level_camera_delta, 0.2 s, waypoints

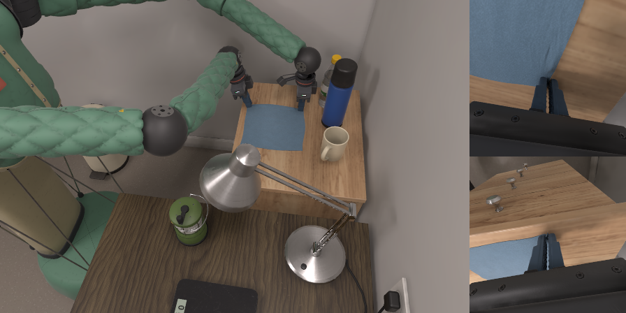R 10 961 969, 30 95 -7, 12 4 99, 5. L 207 963 943, 0 100 -4, 12 4 99, 6. Camera 1736, -4 80 60, 100 5 0

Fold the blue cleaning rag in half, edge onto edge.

R500503496500501501495 L500503496501501500495
